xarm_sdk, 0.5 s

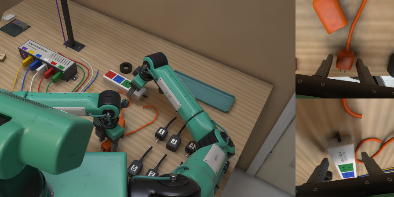R 719 -184 789, 25 34 -91, -80 60 1, 78. L 448 -82 782, -8 8 -99, -73 -68 0, 55. Camera -145 -171 1731, 65 -5 -76, -3 -100 4
right.set_servo_cartesian([719.1, -184.4, 789.4, 179.6, 25.0, -127.0])
right.set_gripper_position(601)
left.set_servo_cartesian([448.4, -82.0, 782.5, 179.9, 6.5, -47.1])
left.set_gripper_position(425)

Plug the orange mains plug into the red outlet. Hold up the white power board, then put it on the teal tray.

right.set_servo_cartesian([723.6, -179.0, 773.4, 179.8, 25.1, -126.9])
left.set_servo_cartesian([447.9, -80.6, 764.9, 179.9, 6.4, -47.1])
left.set_gripper_position(402)
